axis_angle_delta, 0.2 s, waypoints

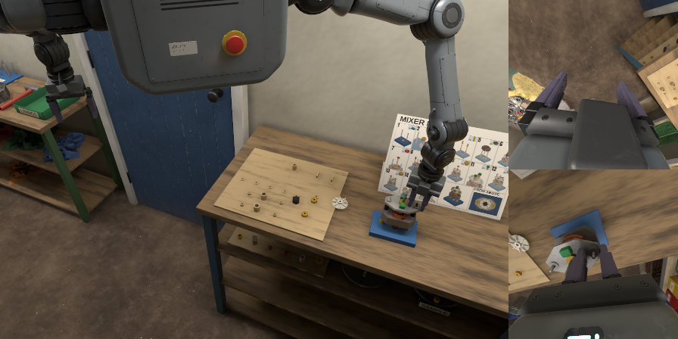R -82 -618 146, 0 0 -100, -69 -72 0, 27. L 318 388 385, 0 0 -100, 0 -100 0, 94. Base. Camera -754 51 995, 74 -16 -66, -22 -98 -1

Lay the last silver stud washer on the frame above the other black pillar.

right position: 0.0 0.0 1.1; rotation: -0.68 -0.08 -0.73 0.5; gripper: 2.7
left position: 0.0 0.0 0.0
base: 0.0 0.0 0.0
